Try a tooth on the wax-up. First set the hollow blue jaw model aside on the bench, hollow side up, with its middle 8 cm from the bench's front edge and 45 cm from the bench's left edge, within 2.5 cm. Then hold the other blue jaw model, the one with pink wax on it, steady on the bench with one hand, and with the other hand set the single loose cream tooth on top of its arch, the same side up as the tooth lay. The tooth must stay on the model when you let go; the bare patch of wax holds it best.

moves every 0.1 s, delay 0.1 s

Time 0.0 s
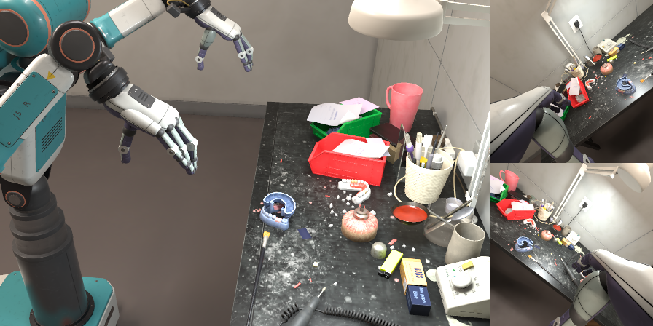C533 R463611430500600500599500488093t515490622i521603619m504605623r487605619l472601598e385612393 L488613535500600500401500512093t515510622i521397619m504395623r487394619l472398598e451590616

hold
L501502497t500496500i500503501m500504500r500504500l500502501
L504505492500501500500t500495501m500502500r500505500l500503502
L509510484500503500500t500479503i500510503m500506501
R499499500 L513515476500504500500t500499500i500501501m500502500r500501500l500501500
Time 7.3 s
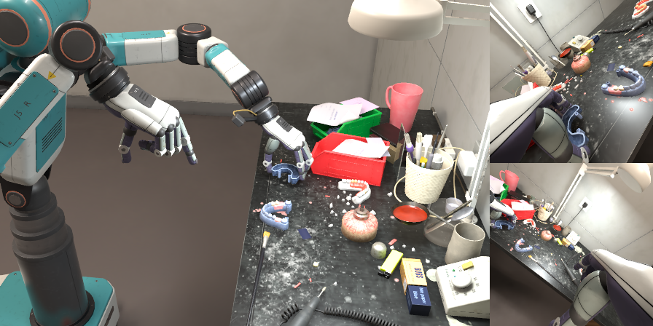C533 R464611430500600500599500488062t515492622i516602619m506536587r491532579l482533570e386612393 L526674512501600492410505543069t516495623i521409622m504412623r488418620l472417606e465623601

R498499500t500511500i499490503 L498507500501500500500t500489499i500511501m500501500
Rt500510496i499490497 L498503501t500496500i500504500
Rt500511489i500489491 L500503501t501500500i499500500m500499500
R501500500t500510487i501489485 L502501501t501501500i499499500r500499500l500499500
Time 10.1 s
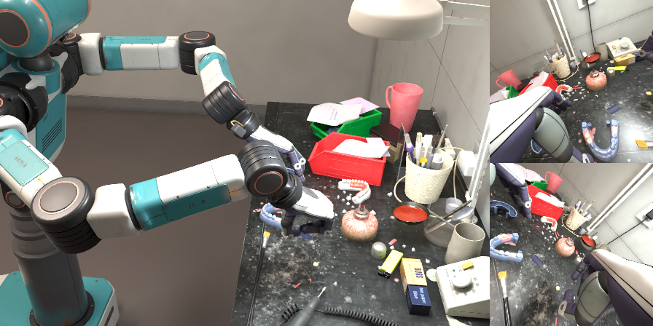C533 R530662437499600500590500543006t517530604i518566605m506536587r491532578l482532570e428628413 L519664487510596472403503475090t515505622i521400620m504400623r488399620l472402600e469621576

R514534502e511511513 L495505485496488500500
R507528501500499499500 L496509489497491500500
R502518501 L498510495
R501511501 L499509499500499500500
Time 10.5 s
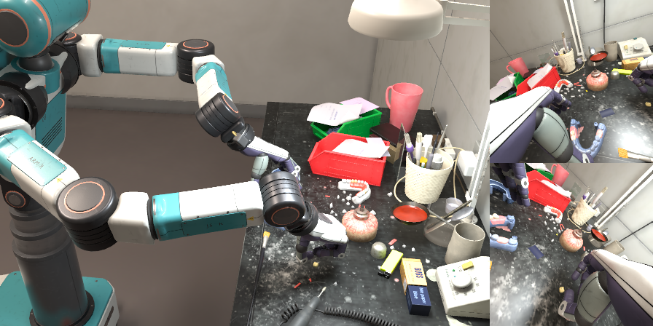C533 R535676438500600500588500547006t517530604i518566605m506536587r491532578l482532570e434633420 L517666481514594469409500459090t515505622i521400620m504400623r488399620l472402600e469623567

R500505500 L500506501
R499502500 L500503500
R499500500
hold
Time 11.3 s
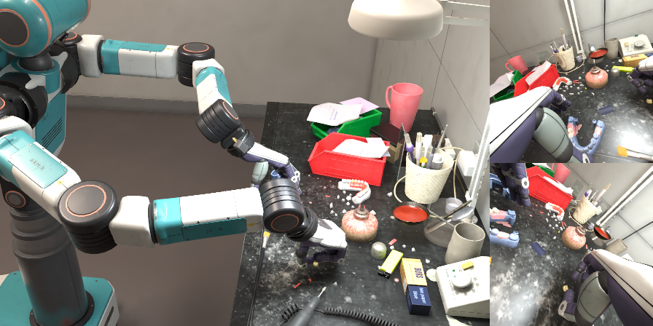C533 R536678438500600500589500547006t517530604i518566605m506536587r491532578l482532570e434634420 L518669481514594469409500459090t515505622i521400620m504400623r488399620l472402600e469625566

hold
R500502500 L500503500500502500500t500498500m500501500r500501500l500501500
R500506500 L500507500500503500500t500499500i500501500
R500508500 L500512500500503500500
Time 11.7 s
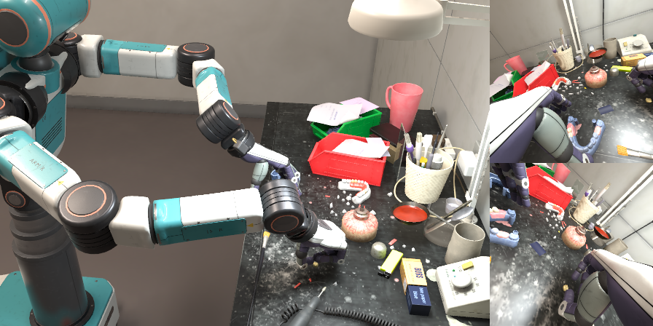C533 R536679438500600500589500546006t517530604i518566605m506536587r491532578l482532570e434635420 L518670481514594469408500460089t515505622i521400620m504400623r488400620l472402600e469625566

R500507500 L500515499500503500500
R499506500 L500513499
R499506500 L500509500t500498500i500496499m500502500l500497499
L499505500t500494500i500499500m500506500r500504500l500499500e500499501
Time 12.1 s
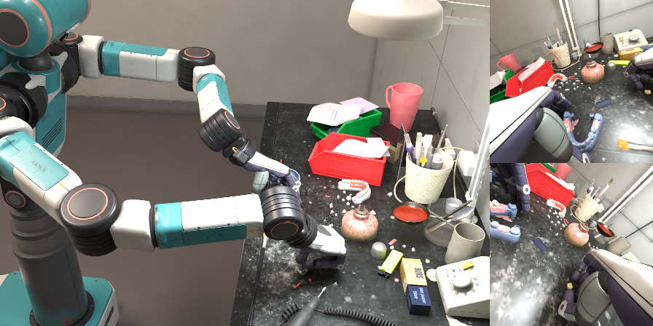C533 R536682438500600500589500547006t517530604i518565605m506536587r491532578l482532570e434636421 L518676480512594468407500463088t515504622i521401620m504401623r488400620l472403600e469628567

Lt500491500i500503501r500507500l500502501
Ri499500500 Lt500495500i500508502m500506500r500510500l500506503
Lt500496500i500510502m500506500r500503499l500507503
Lt499500500i500498499m500501500r500501499
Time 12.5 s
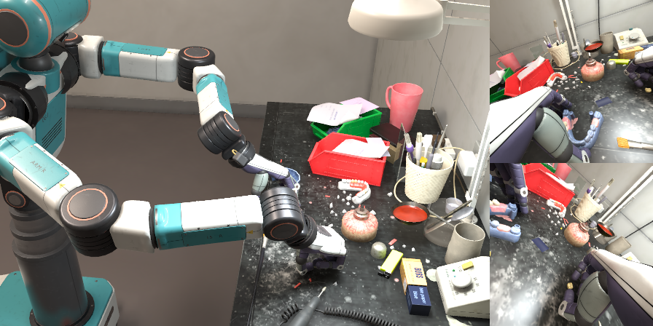C533 R536683438501600501588499547005t517530604i518565605m506536587r491532578l482532570e434637421 L518677480513594468407500463078t516498622i521405621m504406623r488409620l472405602e469628567

Lt500494500i500497499m500501500
Rt500502500i500499501
Rt500505500i501496500 Lt500490500i500504501m500506500r500502500l500501501
Lm500508500r500505500l500504502
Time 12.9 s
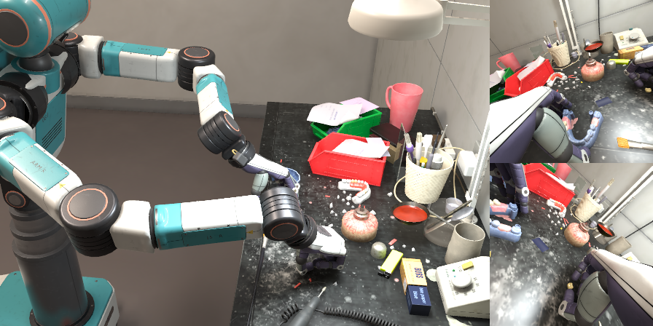C533 R536683438501600501588499547004t518531604i518565605m506536587r491532578l482532570e434637421 L518677480513594468407500463077t516496622i521403621m504405622r488408619l472409603e469628567

Ri501495500 Lm500509500
Ri500496499 Li500502501
Rt500501500i500496499 Lm501508500
Rt500502500i500495499
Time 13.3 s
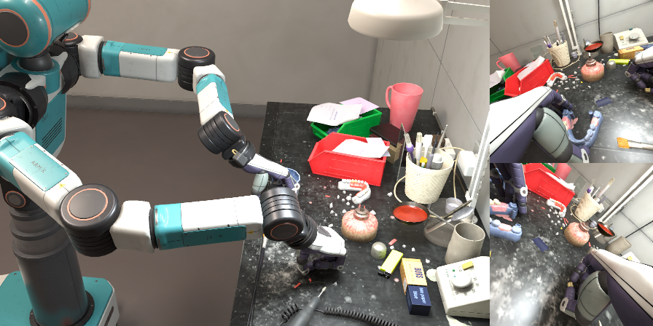C533 R536683438500600501589499547000t517535604i519559604m506536587r491532578l482532570e434637421 L518677480513594468407500463074t516495622i521408622m503406623r488413619l472413605e469628567

Rt500503500
Ri500498500
Rt500499499i500500499m500500498r500499498l501500499
Rt500499499m500499497r500499497l501500498
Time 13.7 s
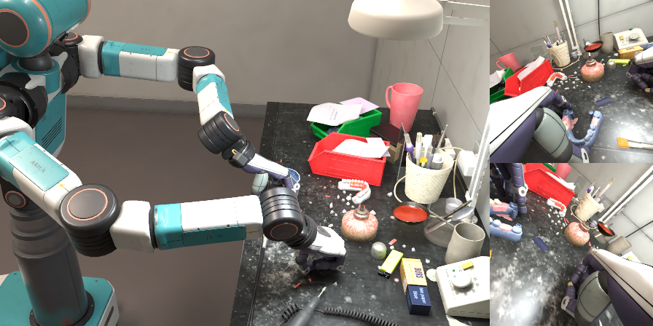C533 R536683438500600500589500546000t517537604i519557604m506536587r491532578l482532570e434637421 L518677480513594468407500463073t516495622i521408622m504406623r488413619l472413605e469628567

Rr500499496
Rt500501500i500499500m500499498
hold
hold
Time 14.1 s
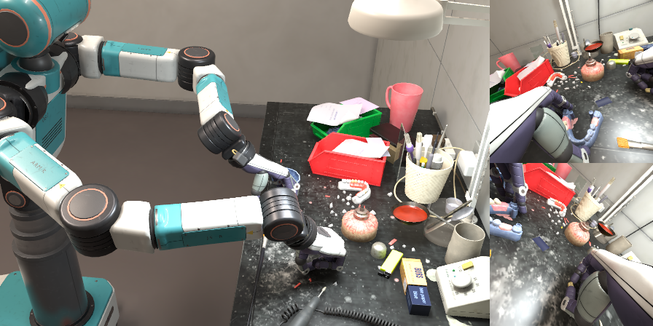C533 R536683438500600500589500546000t517536603i519557603m506535584r491531576l482532568e434637421 L518677480513594468407500463073t516495622i521408622m504406623r488413619l472413605e469628567

R500496500
R500493500
R500488501
R499486501500499500500
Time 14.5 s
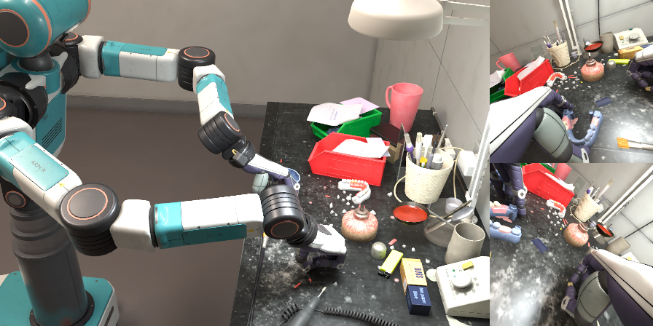C533 R536681438500600500589500546000t517537604i519557603m506535584r491531576l482532568e434636421 L518677480513594468407500463073t516495622i521408622m504406623r488413619l472413605e469628567

R497482505500497500500
R494480510500495500500
R490486518500491500500
R487495525500487500500
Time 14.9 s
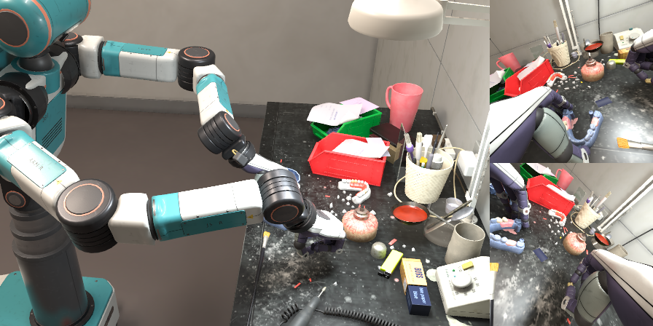C533 R534674441500600500586500552000t517537604i519557603m506535584r491531576l482532568e434634420 L518677480513594468407500463073t516495622i521408622m504406623r488413619l472413605e469628567

R486499529500485500500
R486499529500485500500e499500500
R486498528500486500500
R485498528500486500500
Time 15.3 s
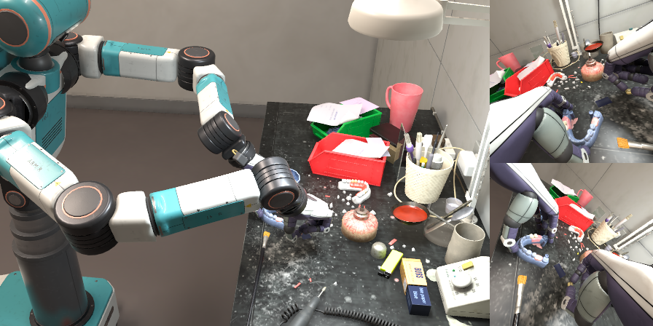C533 R528673453500600500572500569000t517537604i519557603m506535584r491531576l482532568e433634419 L518677480513594468407500463073t516495622i521408622m504406623r488413619l472413605e469628567

R485499528500486501500
R486499527500486501500
R488499524501488500500
R490500519501490500500
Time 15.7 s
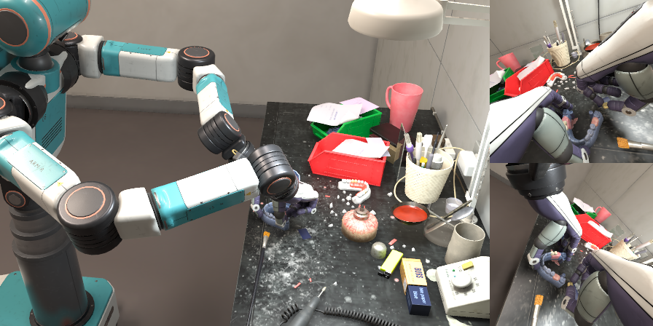C533 R522673465500600500556500583000t517537604i519557603m506535584r491531576l482532568e434635420 L518677480512594468407500463073t516495622i521408622m504406623r488413619l472413605e469628567

R493503511500494500500
R497505506500497500500
R499505502
hold
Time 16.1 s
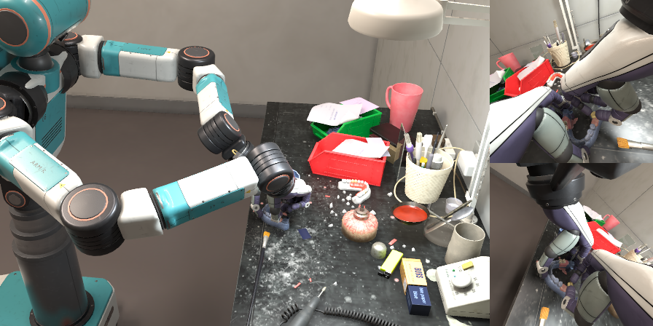C533 R520675470500600500549500587000t517537604i519557603m506535584r491531576l482532568e435637421 L518677480513594468407500463073t516495622i521408622m504406623r488413619l472413605e469628567

hold
R500500500
hold
hold
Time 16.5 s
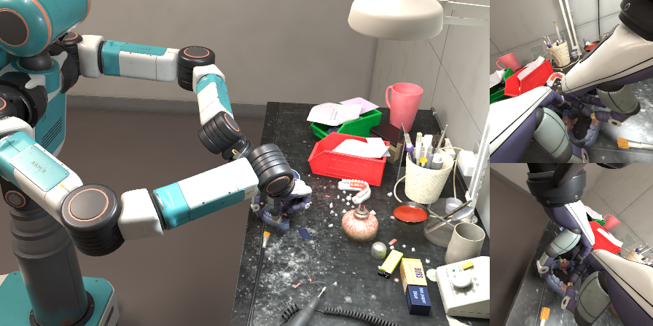C533 R520675470500600500549500587000t517537604i519557603m506535584r491531576l482532568e435637421 L518677480513594468407500463073t516495622i521408622m504406623r488413619l472413605e469628567

R498502500
R497505500
R498505500
R499504500m500500499l501500500
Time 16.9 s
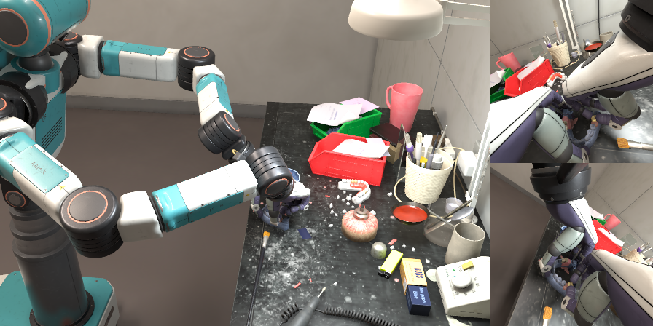C533 R519677470500600500549500587000t517537604i519557603m506535584r491531576l482532568e434638421 L518677480513594468407500463073t516495622i521408622m504406623r488413619l472413605e469628567

R500503500r500500499l501500500
Rt500499500i500501500m500500501r500500501l500500501
Rm500500501r500500501l500500501
R499499501t500498500i500501500r499500500
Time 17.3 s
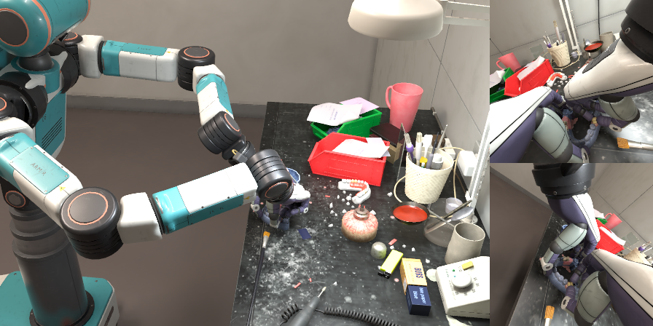C533 R519678470500600500549500587000t517536604i519557603m506535584r491531576l482532568e434639421 L518677480513594468407500463073t516495622i521408622m504406623r488413619l472413605e469628567

Ri500501500r500500499
Rt500497500i499503501 Lt498493500
Rt500499500m500500501r501500500
Rt500497500i499505501m500501502r500500501l500501502
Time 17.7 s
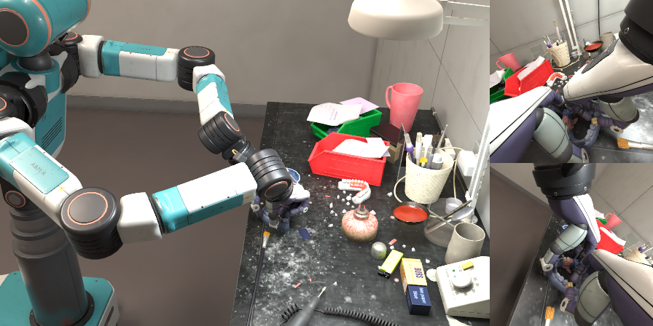C533 R519678470500600500549500587000t517534604i519559604m506535584r491531576l482532568e434639421 L518677480513594468407500463073t515495622i521408622m504406623r488413619l472413605e469628567

Rt500499500
hold
R500499500t500499500i500502500
R500494500t500498500i500502500m500500501l501500501
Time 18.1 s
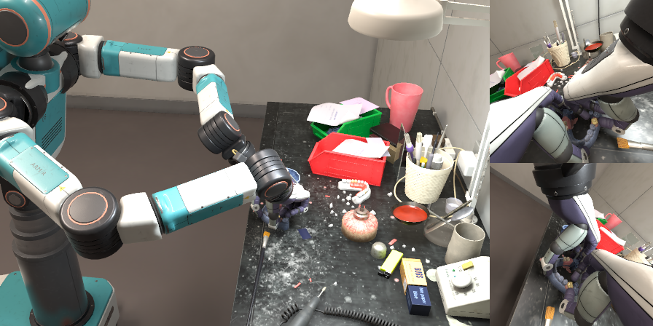C533 R519678470500600500549500587002t517532604i518563605m506536586r491531578l481532570e434639421 L518677480513594468407500463073t515495622i521408622m504406623r488413619l472413605e469628567

R500489500 Lt500495500m500506500
R499485500 Lt500498500m500502500
R498482500t500498500i499502500e501489498 Lt500501500m500499500
R496474497500502500500t500495501i499505501e498485494 Li500499500r500499500l500499500
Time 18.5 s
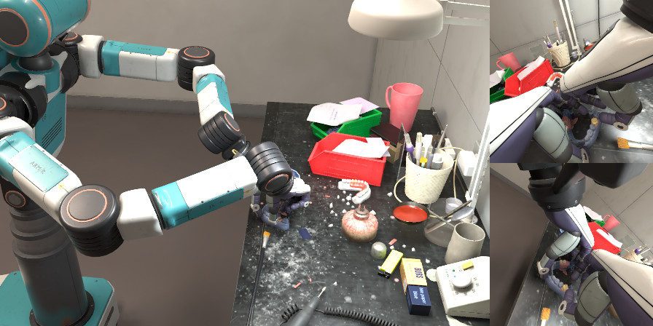C533 R519673470500600500549500587005t518530604i518565605m506536587r491531578l482532570e434637421 L518677480512594468407500463074t515496622i521408622m504405622r488413619l472413605e469628567

R491468491500505500500t500492501i499508500 Lt500501500i500498500m500499500r500498500
R481469482500509500500t499490502i499510500 Lt500501500m500499500l500498499
R472473475500512500500i499508500 L499498500t500504500i500496499m500497500r500496500l500497499
R471477475500513500500i499505500 L499492500t500508500i500494498m500494500r500492500l500493497
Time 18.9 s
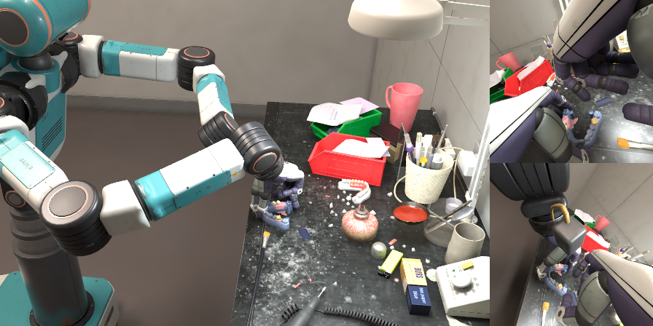C533 R513661464500600500558500582019t517521605i517574605m506536587r491531578l482532570e430631415 L518677480512594468407500463077t515497622i521407622m504403622r488411619l472411604e469628567

R476481479500511501500 L500483501r500492500l500492497
R484487485500508501500 L499474503500501500500m500497500l500493497
R490492491500505500500 L496468506500503500500m500500501r500495500l500496498
R495496496 L491467513500507500500m500502500r500496500
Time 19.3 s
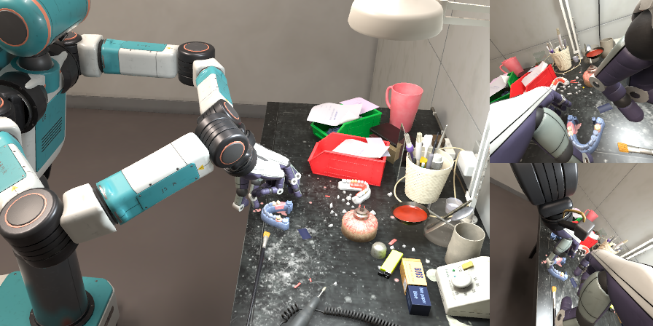C533 R504653456500600500570500572023t517519606i516577605m506536587r491531578l482532570e418628406 L517668481512594468407500464090t515505622i521401621m504398623r488403619l472403601e469625568

L487467522500509500500e500483534
L485472524500510500500e499486535
L486477521500510500500e497489533
L490485516500507500500
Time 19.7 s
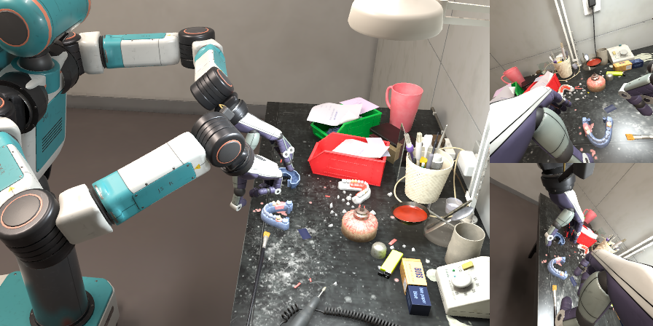C533 R503653456500600500570500571023t517519606i516577605m506536587r491531578l482532570e417628405 L512656490508594467403501477089t515505622i521401620m504400623r488399619l472402601e469618580

L494491510500504501500
R499500499 L497496504500503501500
L498497501
hold
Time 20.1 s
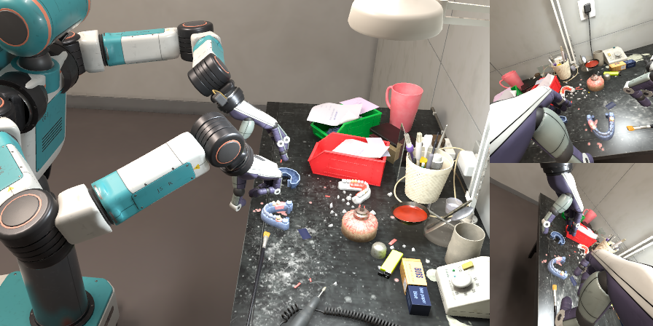C533 R503653455500600500570500571023t517519606i516577605m506536587r491531578l482532570e417628405 L510652494506594466401500484089t515505622i521401620m504400623r488399619l472402600e468616587

hold
hold
hold
L500499501
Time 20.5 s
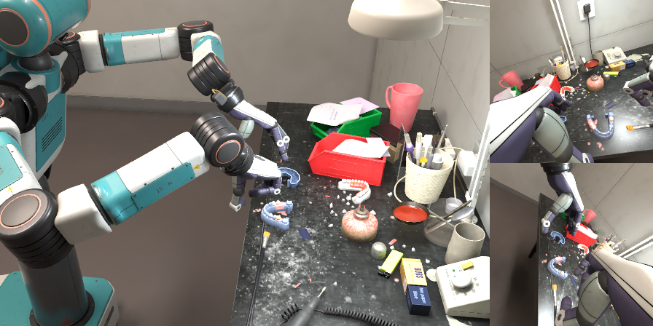C533 R503653455500600500570500571023t517519606i516577605m506536587r491531578l482532570e417628404 L509652494505594466401500484089t515505622i521401620m504400623r488399619l472402600e468616587

hold
L498499501
R500499500 L499499501
hold
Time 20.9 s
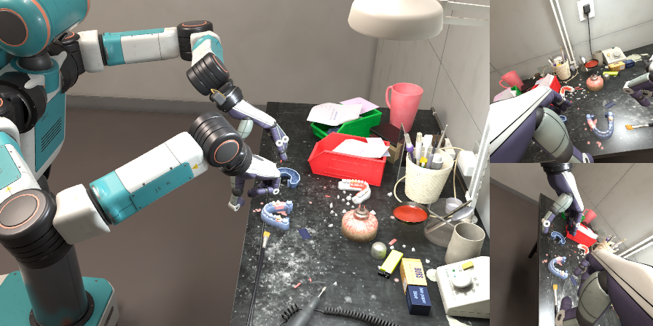C533 R503653455500600500570500571023t517519606i516577605m506536587r491531578l482532570e416628404 L509652494505594466401500484089t515505622i521401620m504400623r488399619l472402600e468616587

R501500501
hold
hold
hold
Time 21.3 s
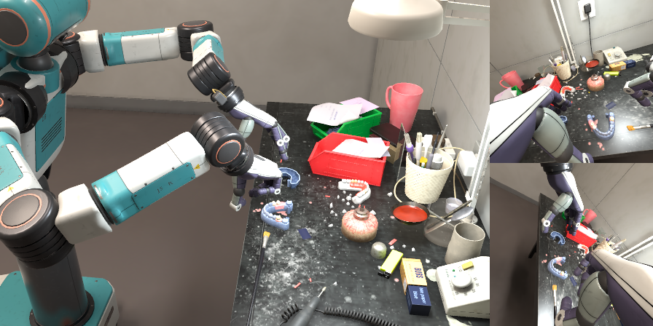C533 R503653455500600500570500571023t517519606i516577605m506536587r491531578l482532570e417628405 L510652494505594466401500483089t515505622i521401620m504400623r488399619l472402600e468616588

R499499500
hold
hold
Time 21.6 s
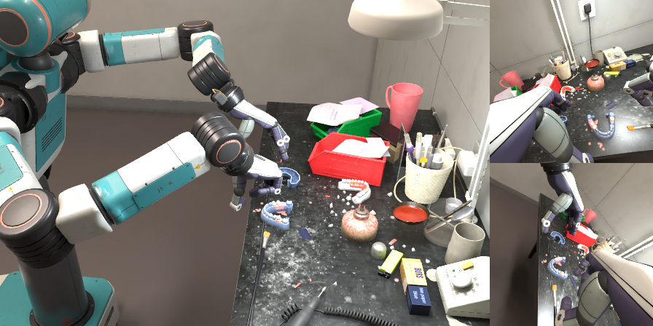C533 R503653456500600500570500571023t517519606i516577605m506536587r491531578l482532570e417628405 L510652494505594466401500483089t515505622i521401620m504400623r488399619l472402600e468616588

hold
hold
hold
hold
hold
hold
hold
hold
hold
hold
L499499500
hold
hold
hold
hold
hold
hold
hold
hold
hold
hold
hold
hold
hold
hold
hold
hold
hold
hold
R499499500 L499499500
hold
R501500501
L500499501
R500499501
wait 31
R498499499 L498499499
hold
R500500501
hold
hold
hold
hold
hold
R499499499
hold
hold
hold
hold
hold
hold
hold
hold
hold
hold
R500500500 L500499500
R500500499
L499499499
hold
hold
hold
hold
L500500502
hold
hold
hold
L499499500
hold
hold
hold
hold
R499499500 L499499500
hold
hold
R500499501
R500499501 L500499501
hold
hold
hold
hold
hold
hold
hold
hold
hold
hold
hold
hold
L499499499
hold
L499500499
hold
hold
L500499500
hold
hold
R500499501
hold
hold
hold
hold
hold
hold
hold
L499499500
R500500501
R500500501 L501500501
done
